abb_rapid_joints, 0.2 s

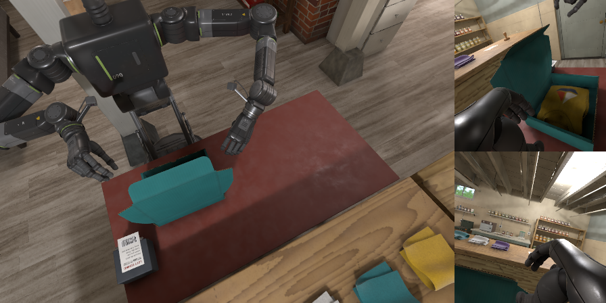R joints 73 61 -74 142 7 -69 103, 461 -135 350, 64 39 -66, 76 -17 63, 42, tips 15 18 125, 23 76 126, 7 75 126, -10 40 66, -22 39 60. L joints 87 71 -96 102 128 -43 -29, 440 234 200, -15 -38 -92, -71 69 -17, 44, tips 15 -18 124, 21 -75 126, 1 -78 127, -12 -76 121, -28 -78 109. Torso joints 338. Base. Camera 853 83 932, -45 16 -88, 42 91 -5
T_ROB_R: MoveAbsJ [73.3,60.7,-73.7,141.7,7.4,-68.6,102.9], vmax, fine, tool0;
T_ROB_R: g_MoveTo 42.1;
T_ROB_R: Set_thumb [15.1,18.3,124.7];
T_ROB_R: Set_index [23.3,75.5,125.7];
T_ROB_R: Set_middle [6.5,75.3,125.6];
T_ROB_R: Set_ring [-9.9,40.2,65.9];
T_ROB_R: Set_little [-21.6,39.4,59.6];
T_ROB_L: MoveAbsJ [86.7,70.8,-96.2,101.8,127.7,-43.1,-28.5], vmax, fine, tool0;
T_ROB_L: g_MoveTo 43.9;
T_ROB_L: Set_thumb [14.6,-17.6,123.8];
T_ROB_L: Set_index [21.2,-75.4,125.7];
T_ROB_L: Set_middle [1.2,-77.7,126.6];
T_ROB_L: Set_ring [-12.4,-76.0,121.5];
T_ROB_L: Set_little [-27.5,-78.0,108.9];
Set_torso [338.1];
Set_base [0.0,0.0,0.0];

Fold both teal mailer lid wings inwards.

T_ROB_R: MoveAbsJ [77.5,67.5,-73.5,138.5,20.8,-58.7,102.0], vmax, fine, tool0;
T_ROB_R: g_MoveTo 42.2;
T_ROB_R: Set_thumb [15.2,18.0,124.7];
T_ROB_R: Set_index [23.3,75.7,125.7];
T_ROB_R: Set_middle [6.5,75.5,125.6];
T_ROB_R: Set_ring [-9.9,40.2,66.0];
T_ROB_R: Set_little [-21.4,39.4,59.7];
T_ROB_L: MoveAbsJ [88.5,72.0,-96.5,102.1,127.2,-40.7,-19.6], vmax, fine, tool0;
T_ROB_L: g_MoveTo 43.7;
T_ROB_L: Set_thumb [14.8,-17.9,123.8];
T_ROB_L: Set_index [21.3,-75.6,125.7];
T_ROB_L: Set_middle [1.1,-77.6,126.6];
T_ROB_L: Set_ring [-12.5,-75.5,121.3];
T_ROB_L: Set_little [-27.4,-78.1,108.9];
Set_torso [337.2];
Set_base [-0.1,0.2,0.0];
